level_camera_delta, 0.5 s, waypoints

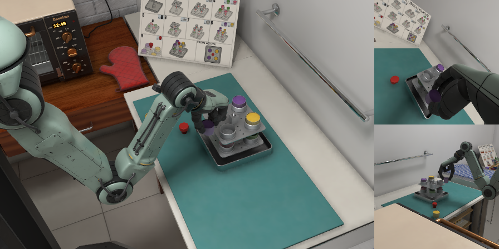R 11 881 845, -1 100 -1, 69 1 72, 31, tips 19 31 148, 31 81 150, 9 81 150, -13 52 68. Camera 1866, -4 72 69, 100 6 0

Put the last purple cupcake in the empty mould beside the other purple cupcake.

R526487592501492500485t501506499i500496499m499497499r500500500
